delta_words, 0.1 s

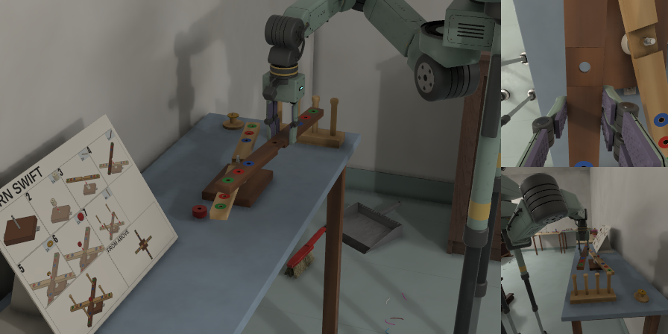R 70 768 1741, 0 100 0, -88 0 47, 35. Base. Camera 898, 0 44 90, 100 1 0

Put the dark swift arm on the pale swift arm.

R left 24 up 5 near 6 cw 9 close 35 B500500500
